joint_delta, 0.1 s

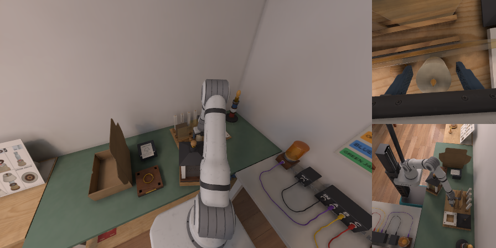R joints 27 47 104 19 16 -39, 589 -247 52, 25 -2 -97, -10 -100 0, 78. Torso joints 481. Base. Camera 1 117 799, 68 -29 -67, -39 -92 0

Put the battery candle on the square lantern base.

R500500500500500500460 B500500500
